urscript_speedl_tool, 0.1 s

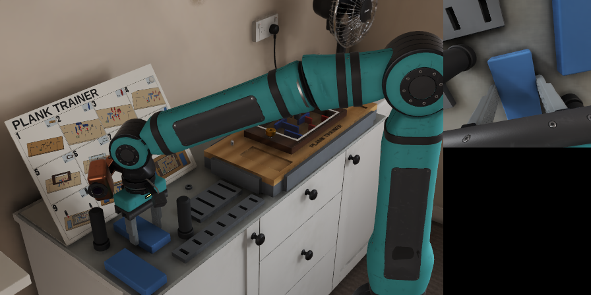R -190 758 938, 0 100 0, -65 0 -76, 57. Camera 792, -1 50 86, 100 3 0

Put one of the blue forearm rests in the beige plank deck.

speedl(in_tool([0.000, 0.000, 0.000, 0.00, 0.00, 0.00]), a=5)
rq_move(211)
